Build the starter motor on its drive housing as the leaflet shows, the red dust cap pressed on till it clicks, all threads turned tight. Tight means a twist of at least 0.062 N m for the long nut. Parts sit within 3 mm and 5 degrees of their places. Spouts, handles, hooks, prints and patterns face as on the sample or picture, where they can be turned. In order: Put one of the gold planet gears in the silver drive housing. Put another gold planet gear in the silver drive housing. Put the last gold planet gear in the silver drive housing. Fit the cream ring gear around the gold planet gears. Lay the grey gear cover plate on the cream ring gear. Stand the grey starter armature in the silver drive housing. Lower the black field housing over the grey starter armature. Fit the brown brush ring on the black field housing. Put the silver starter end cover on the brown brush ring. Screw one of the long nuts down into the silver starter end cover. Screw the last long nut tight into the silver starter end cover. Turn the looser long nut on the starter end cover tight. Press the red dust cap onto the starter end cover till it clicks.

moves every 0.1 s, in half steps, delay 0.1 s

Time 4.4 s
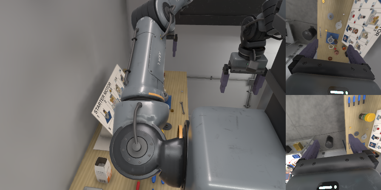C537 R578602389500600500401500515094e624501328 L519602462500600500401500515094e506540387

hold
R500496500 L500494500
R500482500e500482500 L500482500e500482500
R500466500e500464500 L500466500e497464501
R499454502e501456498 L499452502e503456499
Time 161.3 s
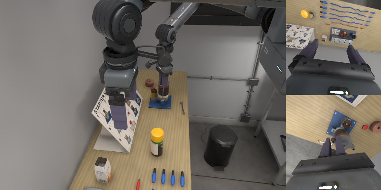C537 R524660485500600500447500585019e571550524 L488581342500600500483500401094e552506304

R497498501500400500500
R500500500500400500500e500504500
R500500500500400500500
R502502501500400500500
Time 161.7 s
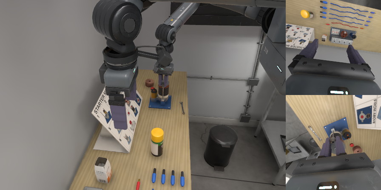C537 R524660485500600500403500525019e571550524 L488581342500600500483500401094e552506304

R498498499500400500500
R500500500498402499500
R500500500498420499500
R500500500500444500500
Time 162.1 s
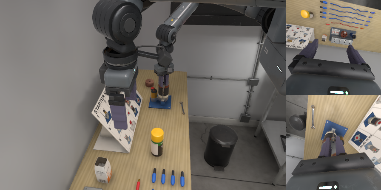C537 R524660485500600500412500453019e571547523 L488581342500600500483500401094e552506304

R500500500500470500500
R500500500
hold
R500500500500500500481
R500500500
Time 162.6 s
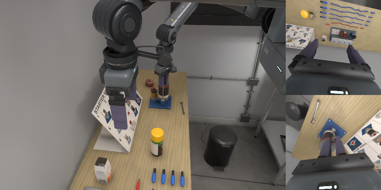C537 R524660485500600500422500437019e570546522 L488581342500600500483500401094e552506304

hold
hold
hold
hold
R500500500500504500500
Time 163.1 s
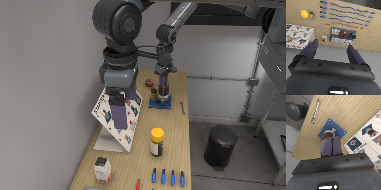C537 R524660485500600500422500437007e570546522 L488581342500600500483500401094e552506304

R500500500500522500500
R500500500500544500500
R500500500500570500500
R500500500500590500500
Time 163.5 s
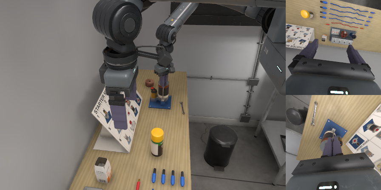C537 R524660485500600500413500451007e571547523 L488581342500600500483500401094e552506304

R500500500500598500500
R500500500500600500500
R500500500500602500500
R500500500500602500500
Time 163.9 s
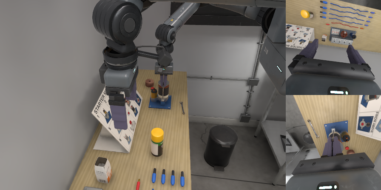C537 R524660485500600500402500521007e572552525 L488581342500600500483500401094e552506304

R500500500500600500500e503514502
R500500500500600500500
R500500500500600500500
R500500500500600500500
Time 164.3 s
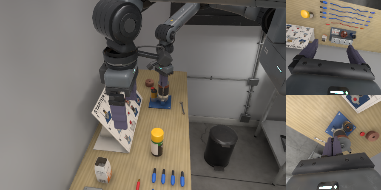C537 R524660485500600500452500588007e574557527 L488581342500600500483500401094e552506305

R500500500500602500500e502510504
R500500500500602500500
R500500500500600500500
R500500500500600500500
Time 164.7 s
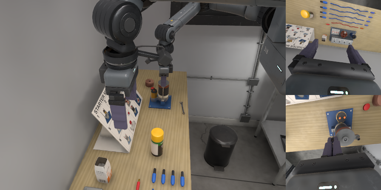C537 R524660485500600500518500598007e575559527 L488581342500600500483500401094e552506304

R500500500501602498500
R500500500500602500500
R500500500500600500500e502508501
R500500500500600500500
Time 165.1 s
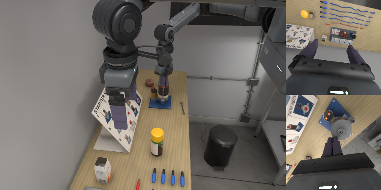C537 R524660485500600500581500559007e576563528 L488581342500600500483500401094e552506304

R500500500500602500500
R500498500500602500500e500502500
R500498500500600500500e497492498
R498498499500602500500
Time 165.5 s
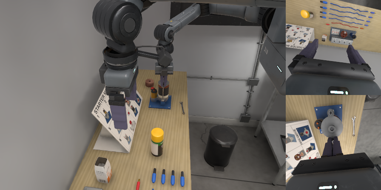C537 R524660485500600500599500486007e576564528 L488581342500600500483500401094e552506304

R498498499500602500500
R500498500500600500500e498496499
R500498500500602500500e494486498
R500498500500600500500
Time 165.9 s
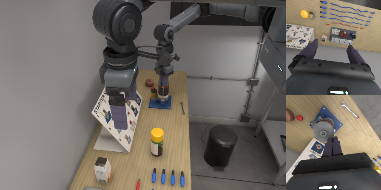C537 R524660485500600500562500422007e576565528 L488581342500600500483500401094e552506304

R500498500500580500500
R498498499500558500500
R498498499500532500500
hold
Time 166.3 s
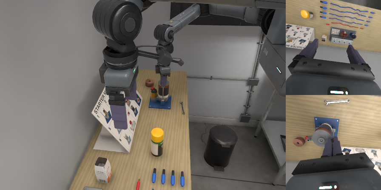C537 R524660485500600500507500400007e576566528 L488581342500600500483500401094e553507305

hold
R500498500500520500500e500492500
R500498500500540500500e498486499
R500498500500548500500
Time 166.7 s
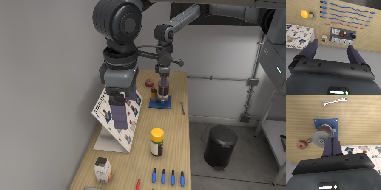C537 R524660485500600500497500400007e576565528 L488581342500600500483500401094e553506305

R498498499500544500500e502498501
R498498499500528500500
hold
hold
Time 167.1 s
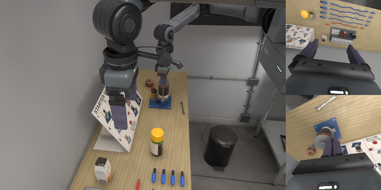C537 R524660485500600500469500405007e576564528 L488581342500600500483500401094e552506304

hold
R500498500499500502512
hold
hold
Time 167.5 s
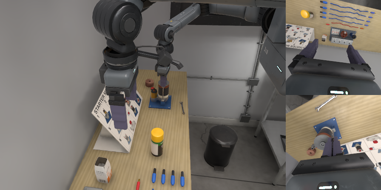C537 R524660485500600500468500405007e576564528 L488581342500600500483500401094e552506304

hold
hold
R500500500
R500502500501490498500
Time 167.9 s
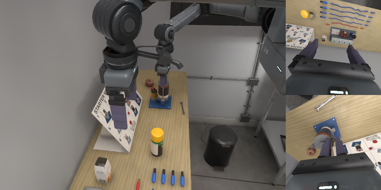C537 R524659485500600500468500405019e576564528 L488581342500600500483500401094e552506304

R500500500501472498500
R500500500500448500500
R502500501500426500500e500486500
R502500501500414500500
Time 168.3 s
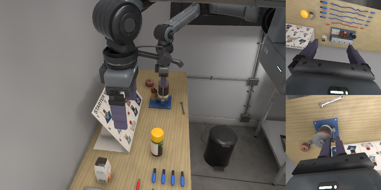C537 R524660485500600500505500400019e575563528 L488581342500600500483500401094e552506304

R498500499500408500500
R500502500500408500500e497484498
R500498500500408500500
R500498500500408500500
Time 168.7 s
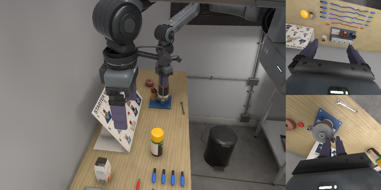C537 R524660485500600500562500421019e575561527 L488581342500600500483500401094e552506304

R500500500500408500500
R500502500500420500500
R500500500500438500500e497488498
R500498500500460500500
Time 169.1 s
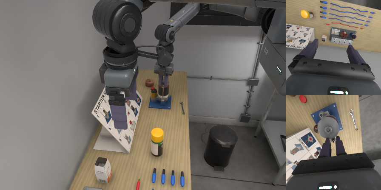C537 R524660485500600500596500473019e574558527 L488581342500600500483500401094e553506305

R500498500500482500500
hold
hold
R500490500
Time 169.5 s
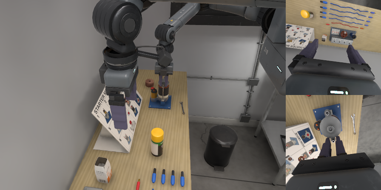C537 R524659485500600500599500486019e574557527 L488581342500600500483500401094e552506305

R500478500498500499521
R497462505498492499500
R495452514500484500500
R490460532500480500500
